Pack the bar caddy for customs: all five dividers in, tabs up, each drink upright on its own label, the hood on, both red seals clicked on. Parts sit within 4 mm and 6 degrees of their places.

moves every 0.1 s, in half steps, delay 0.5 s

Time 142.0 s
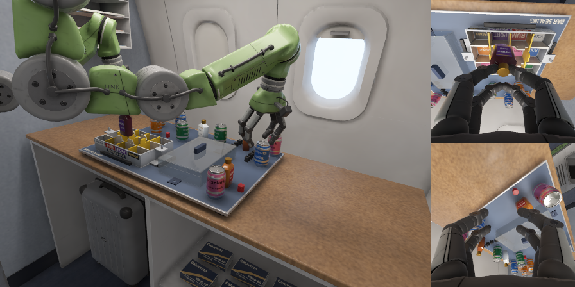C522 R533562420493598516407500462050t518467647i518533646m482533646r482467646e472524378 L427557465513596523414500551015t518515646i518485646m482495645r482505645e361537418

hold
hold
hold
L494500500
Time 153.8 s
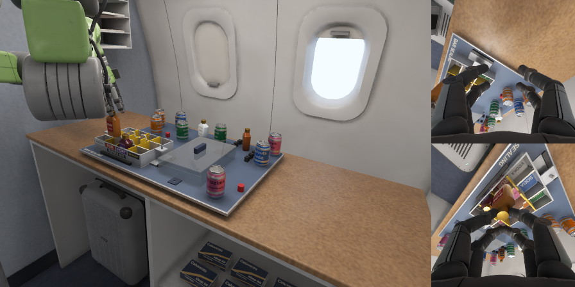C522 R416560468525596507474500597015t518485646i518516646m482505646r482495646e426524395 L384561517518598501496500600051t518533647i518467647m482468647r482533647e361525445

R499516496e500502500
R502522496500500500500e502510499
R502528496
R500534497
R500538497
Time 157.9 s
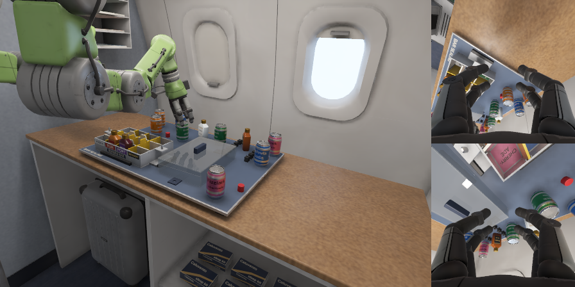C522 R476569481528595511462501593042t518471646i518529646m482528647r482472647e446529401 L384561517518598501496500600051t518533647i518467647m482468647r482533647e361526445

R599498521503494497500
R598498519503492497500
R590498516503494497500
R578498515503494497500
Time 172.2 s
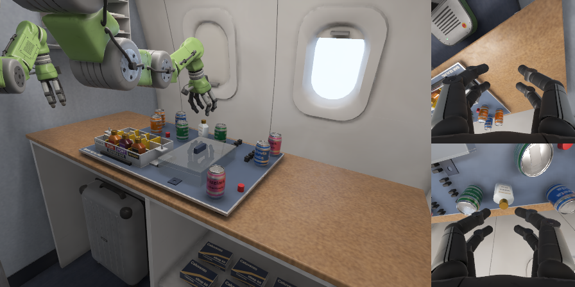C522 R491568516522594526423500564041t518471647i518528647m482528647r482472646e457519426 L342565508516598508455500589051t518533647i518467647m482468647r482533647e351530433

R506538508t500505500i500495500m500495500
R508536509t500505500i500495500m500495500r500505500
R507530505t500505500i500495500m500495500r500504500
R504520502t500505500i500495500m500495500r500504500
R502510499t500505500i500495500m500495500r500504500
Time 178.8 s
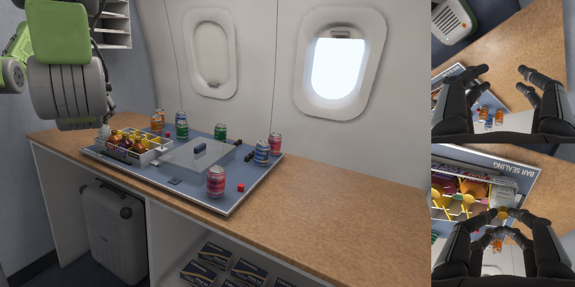C522 R400571479513594533405501533015t518484646i518515646m482504646r482494645e423539393 L342565508516598508455500589051t518533647i518467647m482468647r482533647e351530433

hold
R500500497t500508497i500489496m500489495r500511495
R500502497t500499500i500499500m500499500r500501500
Ri500501500m500501500r500499500
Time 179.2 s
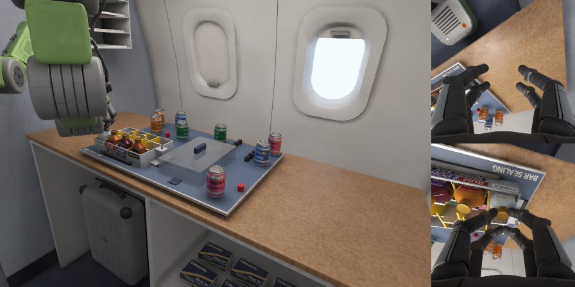C522 R400578479513594533405501533015t518484646i518515646m482504646r482494645e424542392 L342565508516598508455500589051t518533647i518467647m482468647r482533647e351530433

Rt500499500i500502500m500501500r500499500
Rt500498500i500502500m500502499r500498499
R502496499t500497500i500502500m500502500
R503484497t500491500i500508500m500513500r500487500
R510470497t500487500i500513500m500521500r500481501
R530460498500502500500t500483500i500517500m500525500r500477501
R554460499502504499500i500513500m500519500r500482500
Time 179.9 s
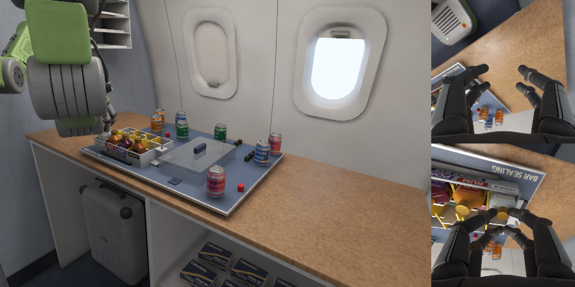C522 R400578479513594533405501533019t518482646i518517646m482506647r482492646e424542391 L342565508516598508455500589051t518533647i518467647m482468647r482533647e351530433

R580472498502508499500t500495500i500507500r500489500
R598486498500510500500m500505500
R607494499502510499500t500501500
R607498499502512499500t500501500
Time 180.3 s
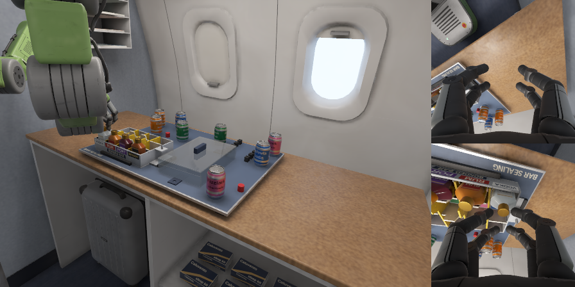C522 R401575479512593533405501532034t518474646i518524647m482516646r482482646e424541392 L342565508516598508455500589051t518533647i518467647m482468647r482533647e351530433

R607500499502512499500
R607498499502510499500
R608500497502510499500
R608498497502512499500
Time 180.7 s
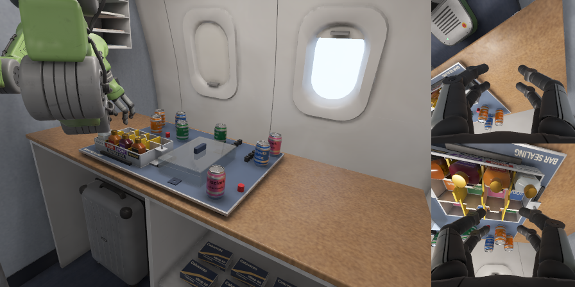C522 R417569479514593533407501537057t518463647i518535647m482535646r482465646e429540390 L342565508516598508455500589051t518533647i518467647m482468647r482533647e351530433

R607500499502512499500e527496504
R607500499500512497500e528494505
R608500497502510496500e529496509
R608500497503510497500e532498512
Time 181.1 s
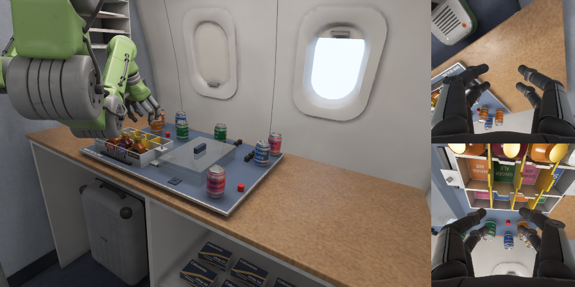C522 R441569479517593533410500544056t518464647i518536647m482535646r482464646e436542388 L342565508516598508455500589051t518533647i518467647m482468647r482533647e351530433

R607498499502512499500e533494517
R607496499502512499500e535490520
R607496499502510499500
R605498497503510497500 L500498497
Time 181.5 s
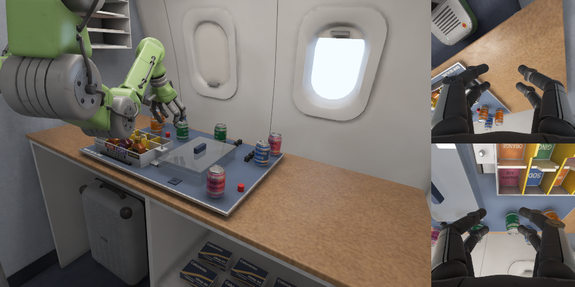C522 R464569479520593532414500552056t518464647i518536647m482535646r482464646e442541389 L343565508516598508455500589051t518533647i518467647m482468647r482533647e351530433

R607498496503512497500
R608500497502512499500
R607498499502510499500
R607498499502510496500
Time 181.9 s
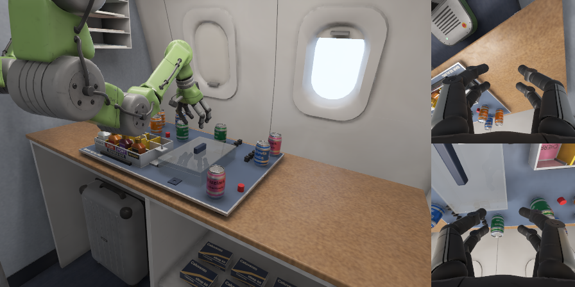C522 R488569480523592531419500558056t518464647i518536647m482535646r482464646e450540393 L342565508516598508455500589051t518533647i518467647m482468647r482533647e351530433

R607498499502512496500
R605498500502512499500
R604498498502510499500
R601498498503510497500
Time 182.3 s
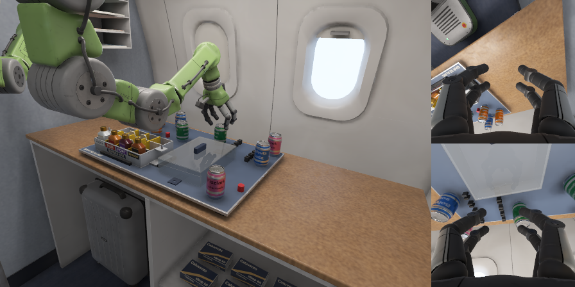C522 R511569480525592530424500565056t518464647i518536647m482535646r482464646e459537397 L342565508516598508455500589051t518533647i518467647m482468647r482533647e351530433

R591498499503510497500
R578500499502508499500
R551508498502506499500
R528514499
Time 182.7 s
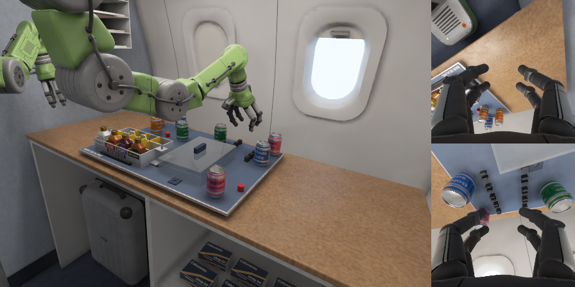C522 R535569480529592528429500571056t518464647i518536647m482535646r482464646e471532403 L343565508516598508455500589051t518533647i518467647m482468647r482533647e351530433

R510512499
R503504500
hold
hold
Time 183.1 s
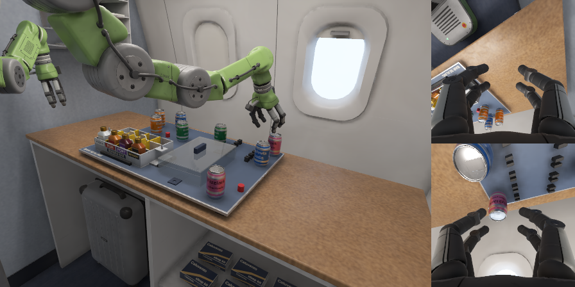C522 R555570480531591527434500575056t518464647i518536647m482535646r482464646e483524408 L343565508516598508455500589051t518533647i518467647m482468647r482533647e351530433

hold
hold
hold
hold
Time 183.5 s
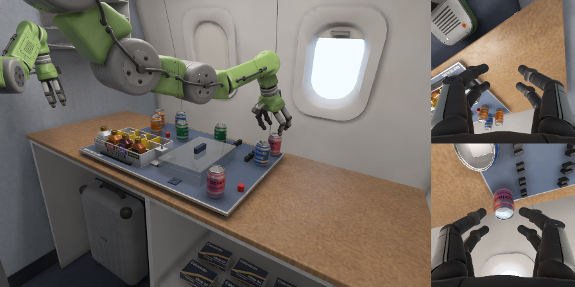C522 R560572480532591527435500576056t518464647i518536647m482535646r482464646e485523408 L343565508516598508455500589051t518533647i518467647m482468647r482533647e351530433

hold
R497510500t500505500i500495500m500495500r500505500
R500522503499502498500
R505530506t500505500i500495500m500495500r500505500
R508532506502500499500t500505500i500495500m500495500r500505500
R508528506t500505500i500495500m500495500r500505500
R507520505t500505500i500495500m500495500r500505500
R504512502t500505500i500495500m500501500r500499500
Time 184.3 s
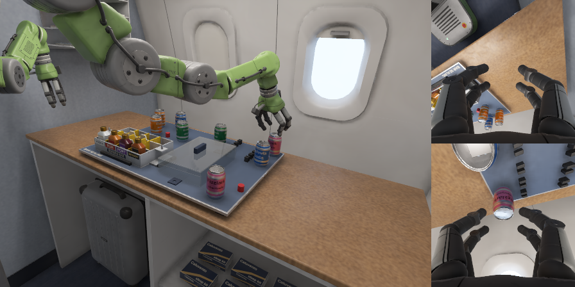C522 R559573480532591527435500576054t518465647i518535647m482535646r482465646e485523408 L343565508516598508455500589051t518533647i518467647m482468647r482533647e351530433

Rt500501500i500495500m500501500r500499500
R499502498t500503499i500495499m500494499r500506499
Rt500509497i500486496m500483496r500515496
Rt500513496i500482494m500479494r500520494
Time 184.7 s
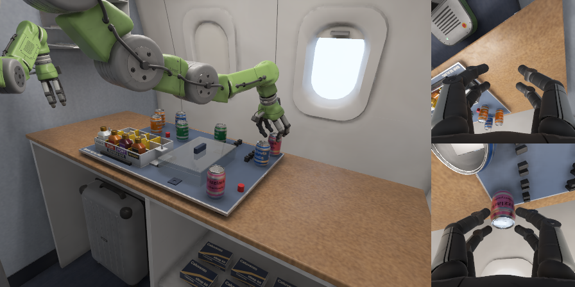C522 R561580482533591527436500577041t518472647i518529647m482529646r482471647e486523410 L343565508516598508455500589051t518533647i518467647m482468647r482533647e351530433

Rm500481494
Ri500484495
hold
Rt500512496i500483494r500519494
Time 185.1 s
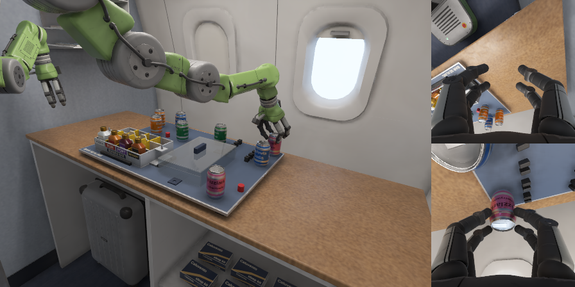C522 R562582483533590527436500577036t518474647i518525647m482528647r482472647e487522410 L343565508516598508455500589051t518533647i518467647m482468647r482533647e351530433

R499496498t500513496m500481494r500520494
R497478497i500482494
R492454496m500480494r500521494
R476432497500498500500t499514495i500480493m500479493r500522493
R459424495t499515495i500479492m500477492r500524492
R435430495500496500500t499516494i500477491m500475491r500525491
R415442493498492501500
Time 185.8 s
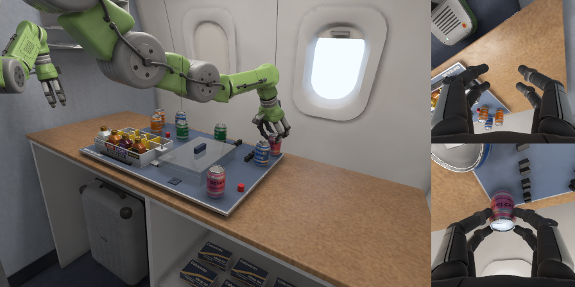C522 R562582483533591527436500577033t519475646i518524646m482526646r482473646e487522410 L343565508516598508455500589051t518533647i518467647m482468647r482533647e351530433

R403462491498492501500t500516495
R397474490498492501500r500525492
R394488490498492501500
R394494493498492501500
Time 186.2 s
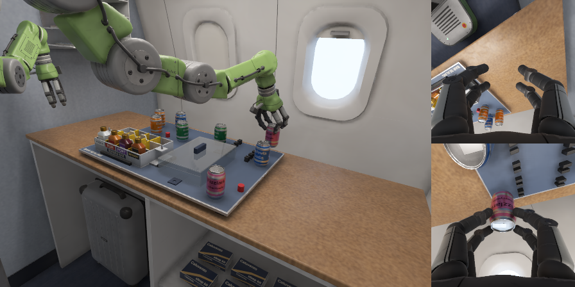C522 R557570482532591527435500576032t519476646i518524646m482526646r482473646e484523409 L343565508516598508455500589051t518533647i518467647m482468647r482533647e351530433

R393498491498492504500
R394498490498490504500
R394498490498490501500
R394500490498492501500
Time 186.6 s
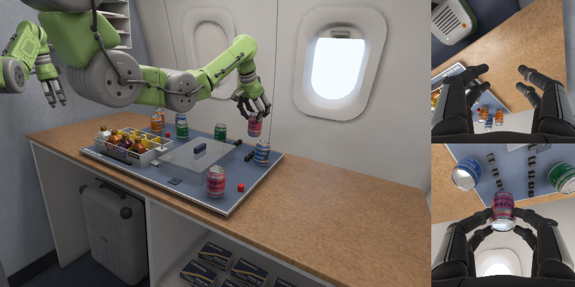C522 R537561480531591529431501572032t519476646i518524646m482526646r482473646e473529405 L343565508516598508455500589051t518533647i518467647m482468647r482533647e351530433

R393500491498492501500
R394498490498490501500
R394498490497490503500
R394500490498492504500
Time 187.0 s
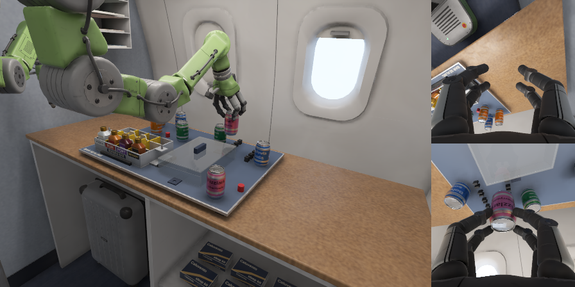C522 R514560479528591530427500568032t519476646i518524646m482526646r482473646e461534399 L343565508516598508455500589051t518533647i518467647m482468647r482533647e351530433

R393500491500492503500
R396500492498492501500
R404498492498492501500
R416498490498492501500
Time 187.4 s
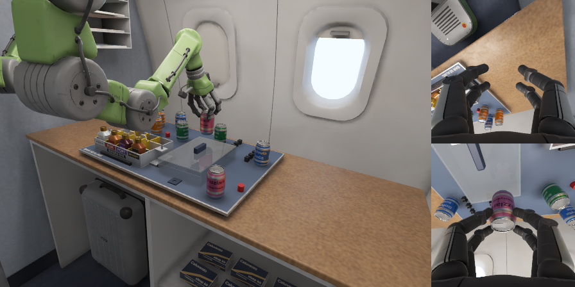C522 R492560477526592531422501563032t519476646i518524646m482526646r482473646e451538394 L342565508516598508455500589051t518533647i518467647m482468647r482533647e351530433

R430500491498494501500
R447500493500496503500
R469504495
R490510498
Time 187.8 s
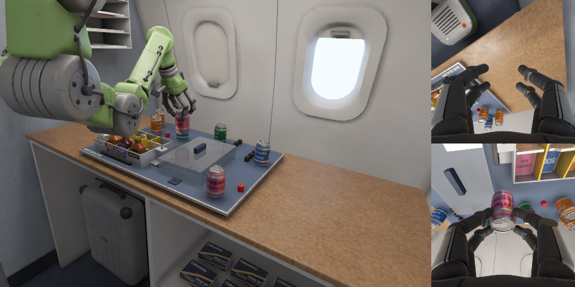C522 R469561475523592531419501558032t519476646i518524646m482526646r482473646e443540389 L342565508516598508455500589051t518533647i518467647m482468647r482533647e351530433

R500510497500498500500
R502504496
R502502496
hold
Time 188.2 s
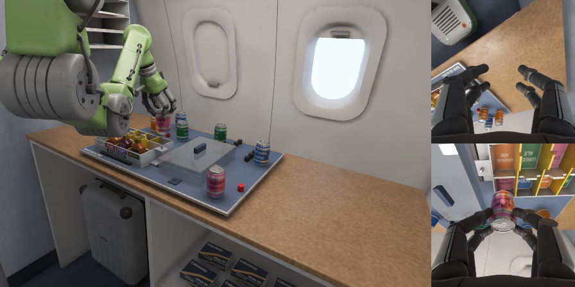C522 R453561474521593531416501555032t519476646i518524646m482526646r482473646e439540387 L342565508516598508455500589051t518533647i518467647m482468647r482533647e351530433

Rt499515495i501477492m501476492r501525492
Ri501477492m501476492r501525492
Ri501477492m501476492r501525492
Ri501477491m501475491r501525491
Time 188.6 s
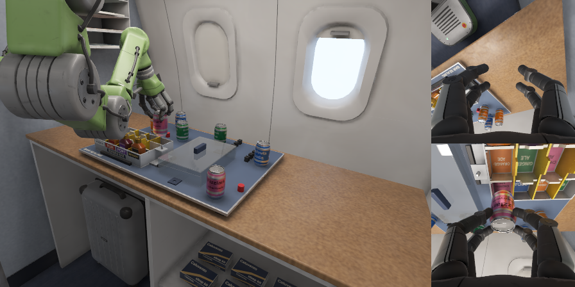C522 R452563474521593532416500554032t519476646i518524646m482526646r482473646e439541386 L343565508516598508455500589051t518533647i518467647m482468647r482533647e351530433

Ri501477491m501475491r501525491
Ri501477491m501475491r501525491
Ri501477491m501475491r501525491
R502498496i501477491m501476491r501525491
Ri501477491m501476491r501525491
Ri501477491m502476491r502525491
Ri502477492m502476492r502525492
Ri502477492m502476492r502525492
Ri502477492m502476492r502525492
R499498493502500499500i502477491m502476491r502525491
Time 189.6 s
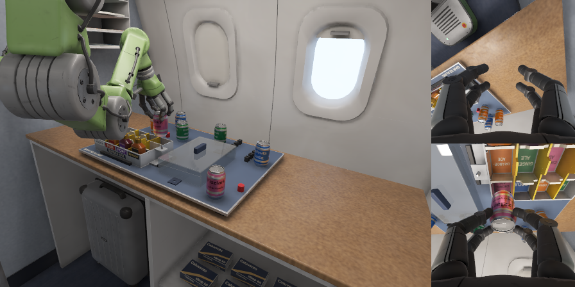C522 R452563474521593532416500554032t519476646i518524646m482526646r482473646e439541386 L342565508516598508455500589051t518533647i518467647m482468647r482533647e351530433

R499502493503500497500i502477491m502476492r502525491
R499508496i502477491m502476492r502525491
R500512497i502477492m502476492r502525492
R500516497i502477491m502476491r502525491
R500520497i502477491m502476492r502525491
R500524497i502477491m502476492r502525491
R500530497i502477491m502476492r502525491
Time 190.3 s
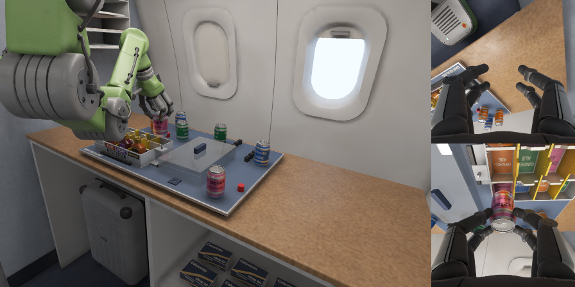C522 R452563474522592532416501554032t519476646i518524646m482526646r482473646e438542385 L342565508516598508455500589051t518533647i518467647m482468647r482533647e351530433

R500536497i502477491m502476492r502525491
R500538497i502477491m502476492r502525491
R500536497i502477491m502476492r502525491
R499528496i502477491m502476492r502525491
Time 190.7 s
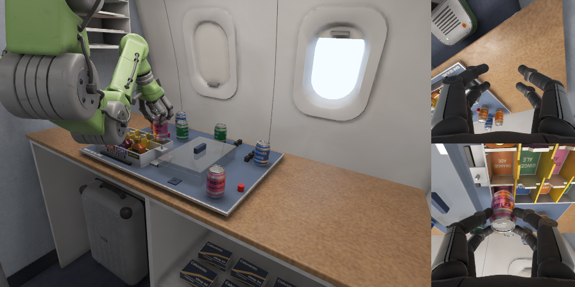C522 R452567474522592533416501554032t519476646i518524646m482526646r482473646e438544384 L342565508516598508455500589051t518533647i518467647m482468647r482533647e351530433

R500520494i502477491m502476492r502525491
R500510497i502477491m502476492r502525491
R500504497i502477491m502476492r502525491
Ri502477491m502476492r502525491
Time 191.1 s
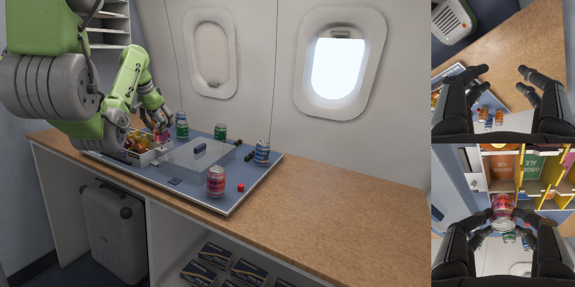C522 R452575474522592533416501554032t519476646i518524646m482526646r482473646e438547382 L342565508516598508455500589051t518533647i518467647m482468647r482533647e351530433

Ri502477491m502476492r502525491
Rt499515495i502477491m502476492r502525491
Ri502477491m502476492r502525491
Ri502477491m502476492r502525491
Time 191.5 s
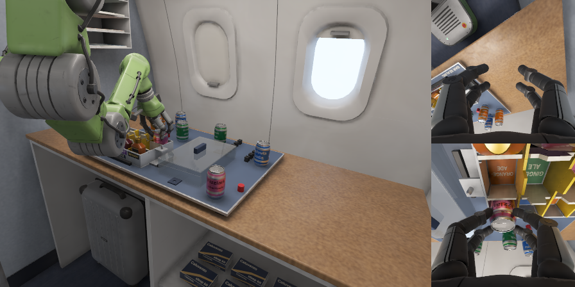C522 R452580473522592533416501554032t519476646i518524646m482526646r482473646e438549380 L342565508516598508455500589051t518533647i518467647m482468647r482533647e351530433

R500500497t499508498i501488497m501487497r501513497
Rt501500500i500499500m500499500r500501500
R500500497t500499500i500501500m500501500r500499500
Rt500499500i500501500m500501500r500499500
R502496496t500498500i500502500m500501500r500499500
R502486496t500497500i500502500m500502500r500498500
R502474499t500490500i500510500m500509500r500491500
R500464497t499491500i500511500
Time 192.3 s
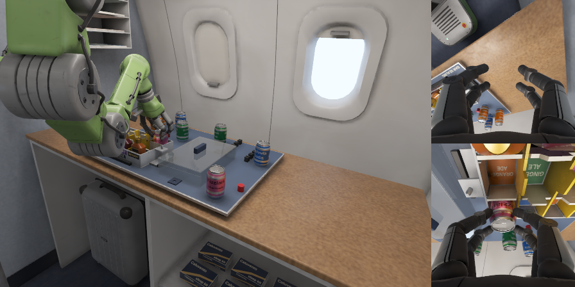C522 R452581474522592533416501554034t519475646i518525647m482528646r482472647e438549380 L342565508516598508455500589051t518533647i518467647m482468647r482533647e351530433

R507460502i500508500m500505500r500495500
R522460507498500501500i500503500r500499500
R544468521495500504500
R568484534493498504500
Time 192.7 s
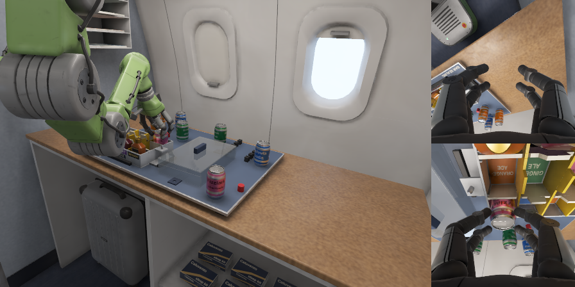C522 R452579473522592533416501554040t519472646i518527647m482530647r482470647e438548380 L342565508516598508455500589051t518533647i518467647m482468647r482533647e351530433

R589496543491498505500
R596498545492498506500
R597496546492498506500
R597498546491498505500
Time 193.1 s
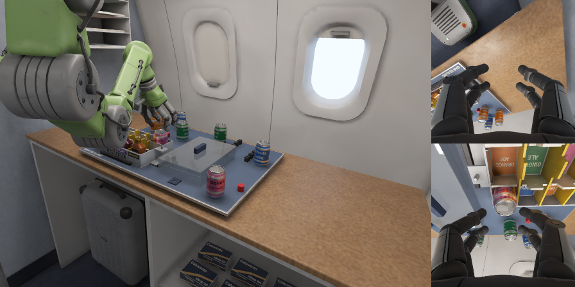C522 R455571475521592532416500554056t518464646i518536647m482536647r482463647e439545384 L342565508516598508455500589051t518533647i518467647m482468647r482533647e351530433

R596498545491498505500
R597496546494498505500
R590496544494498505500
R579498538493498504500
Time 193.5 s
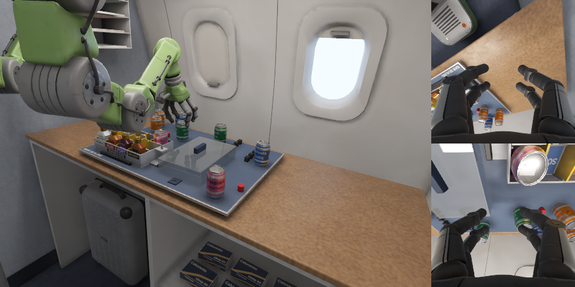C522 R474570485516595526415500553056t518464646i518536647m482536647r482464647e446540397 L343565508516598508455500589051t518533647i518467647m482468647r482533647e351530433

R564498529494498502500
R547498521498498501500
R529496512
R515498505500500500500
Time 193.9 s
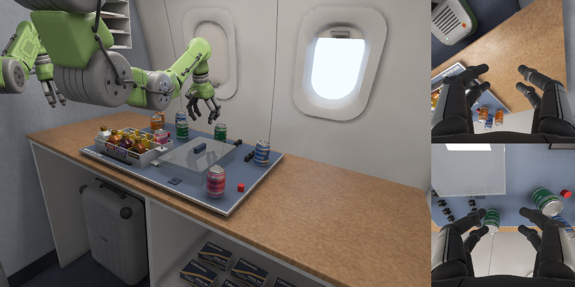C522 R495570495511598519414500551056t518464646i518536647m482536647r482464647e458530412 L342565508516598508455500589051t518533647i518467647m482468647r482533647e351530433

hold
hold
hold
hold
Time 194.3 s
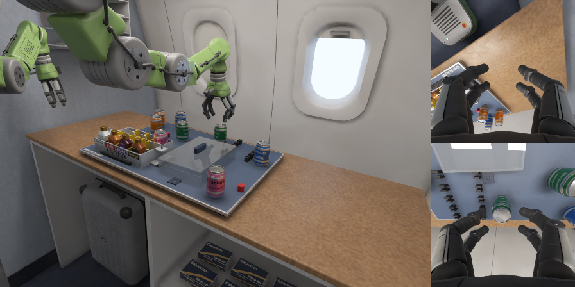C522 R508570501508599515413500550056t518464646i518536647m482536647r482464647e468519422 L343565508516598508455500589051t518533647i518467647m482468647r482533647e351530433

R501512502t500505500i500495500m500495500r500505500
R503526503502500499500
R503534503i500495500m500495500r500505500
R501538504t500505500i500495500m500495500r500505500
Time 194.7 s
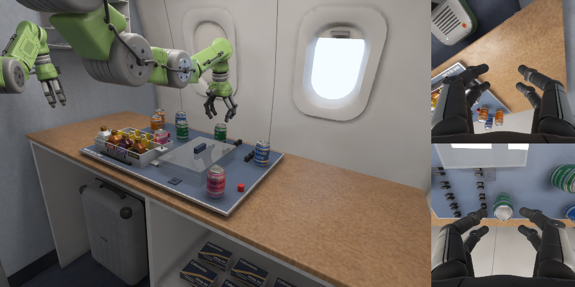C522 R509570502508599515413500550056t518464646i518536647m482536647r482464647e469517424 L342565508516598508455500589051t518533647i518467647m482468647r482533647e351530433

R501532502t500505500i500495500m500495500r500505500
R501522502i500495500m500495500r500505500
R502514499t500505500i500495500m500495500r500505500
R500506497t500499500i500495500m500499500r500505500
Rt500502500i500496499m500496499r500504499
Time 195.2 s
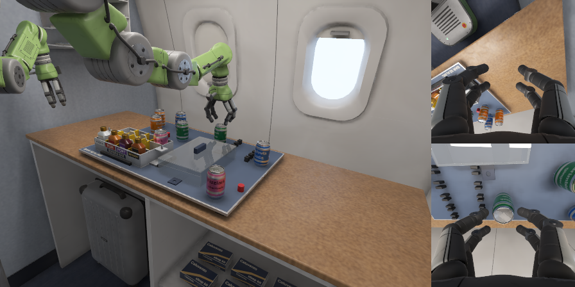C522 R509575503509598515413500550048t518468646i518532647m482532647r482468647e469518424 L342565508516598508455500589051t518533647i518467647m482468647r482533647e351530433

Rt500509497i500487496m500486496r500513496
Rt500516495i500479492m500477492r500522492
Rt500517494i500476491m500475491r500525490
Rr500525491
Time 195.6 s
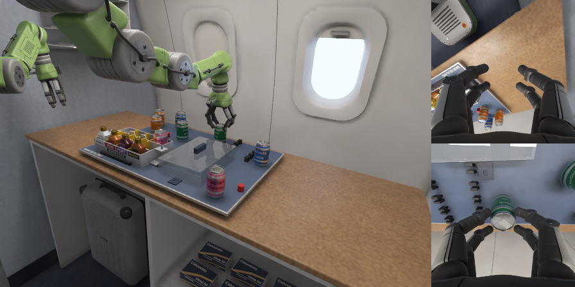C522 R509580504509598515413500550038t518473646i518527647m482528647r482473647e470519425 L342565508516598508455500589051t518533647i518467647m482468647r482533647e351530433

hold
hold
R500494497
R500474497
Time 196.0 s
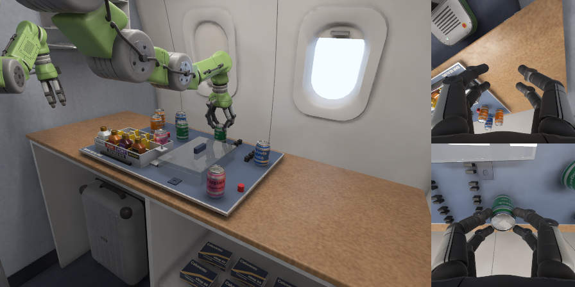C522 R509581504509598515413500550034t518475646i518525646m482525646r482475646e470519425 L342565508516598508455500589051t518533647i518467647m482468647r482533647e351530433

R497448497
R489424493
R476412487
R454412476
R429422466
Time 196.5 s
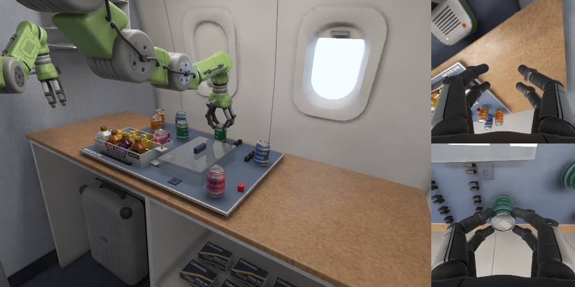C522 R509581504509598515413500550032t519476646i518524646m482525646r482475646e470519425 L342565508516598508455500589051t518533647i518467647m482468647r482533647e351530433

R413444459498502501500
R404464455
R400480454
R397490453497502503500
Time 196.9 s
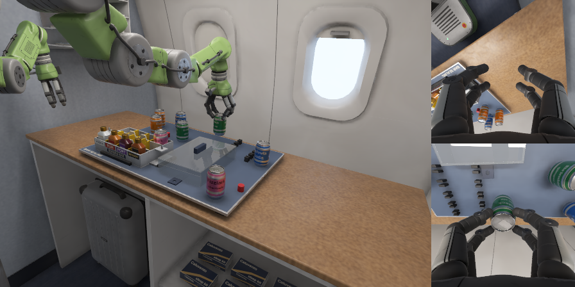C522 R507567503509598516413500550032t519476646i518524646m482525646r482475646e468517424 L343565508516598508455500589051t518533647i518467647m482468647r482533647e351530433

R396496452
R396500452
R396500452497502500500
R396500452
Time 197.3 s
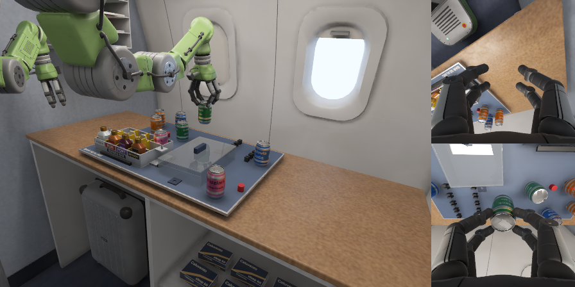C522 R490554495509598516414500551032t519476646i518524646m482525646r482475646e459520417 L342565508516598508455500589051t518533647i518467647m482468647r482533647e351530433

R395500450497502503500
R399502452
R404506455
R417512461498502501500
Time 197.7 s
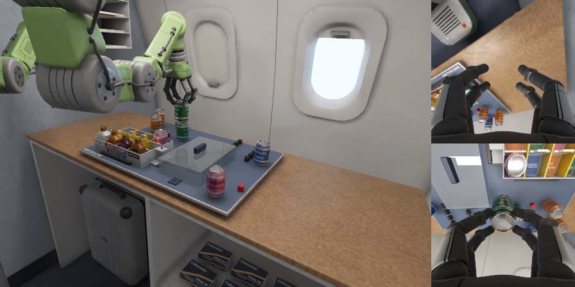C522 R467553485509598515414500552032t519476646i518524646m482525646r482475646e448525408 L342565508516598508455500589051t518533647i518467647m482468647r482533647e351530433

R441526471
R467536483
R488532492
R499520496
